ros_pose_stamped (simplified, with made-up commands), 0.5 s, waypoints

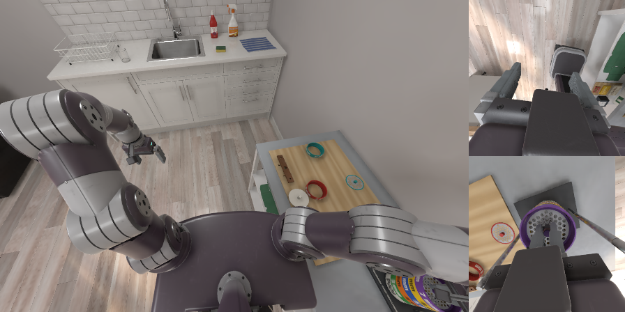R -112 -639 163, 0 -21 -98, -100 0 0, 14. L 388 330 232, 0 0 -100, 0 -100 0, 94. Base. Camera 10 -6 800, 55 -3 -83, -6 -100 0
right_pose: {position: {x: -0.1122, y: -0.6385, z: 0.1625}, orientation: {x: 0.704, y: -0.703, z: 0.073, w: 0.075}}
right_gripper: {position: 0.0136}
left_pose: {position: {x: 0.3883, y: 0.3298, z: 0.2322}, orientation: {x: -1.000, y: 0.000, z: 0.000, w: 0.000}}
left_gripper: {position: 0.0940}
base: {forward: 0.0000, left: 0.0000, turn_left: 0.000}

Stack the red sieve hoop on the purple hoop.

right_pose: {position: {x: -0.1124, y: -0.6388, z: 0.1656}, orientation: {x: 0.704, y: -0.703, z: 0.073, w: 0.074}}
right_gripper: {position: 0.0236}
left_pose: {position: {x: 0.3883, y: 0.3300, z: 0.2321}, orientation: {x: -1.000, y: 0.000, z: 0.001, w: 0.000}}
